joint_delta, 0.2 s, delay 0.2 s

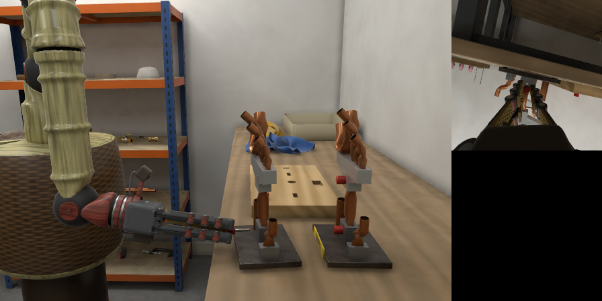R joints 52 31 54 90 116 77 -11, 558 -276 44, 96 19 -20, -24 94 -26, 14. Torso joints 260. Camera 691 -920 345, -18 96 -22, 98 18 -2

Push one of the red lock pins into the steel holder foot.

R486507500493518502503486
